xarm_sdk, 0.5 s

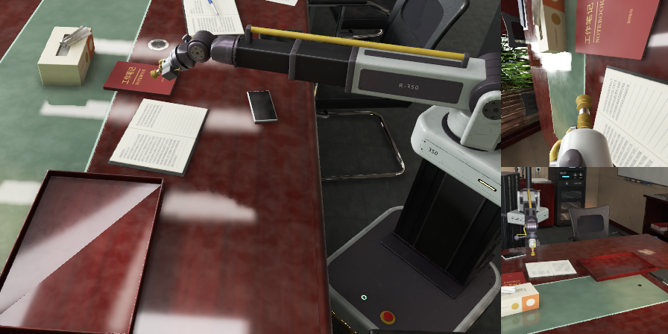R 505 -746 124, 40 -65 -65, -65 30 -70, 40. Camera 1190 331 1000, -51 -50 -70, -74 68 6
arm.set_servo_cartesian([505.4, -745.9, 124.5, -133.1, -17.7, -132.7])
arm.set_gripper_position(850)

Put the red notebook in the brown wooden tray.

arm.set_servo_cartesian([471.1, -853.3, 84.7, -133.3, -21.7, -134.7])
